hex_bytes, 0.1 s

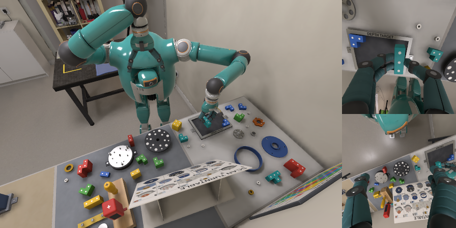R -116 386 592, 0 100 0, 100 0 9, 126, tips 0 -75 146, 12 74 147, -12 74 147. L 182 669 520, 0 100 -1, -88 0 -48, 17, tips 0 18 145, 12 -16 146, -12 -16 146. Base. Camera 787, -1 76 64, 100 2 0

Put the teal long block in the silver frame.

8008008008008008000008008008008008008008008008007778308C58047FD81AFB7800800800800800800800800800800800800
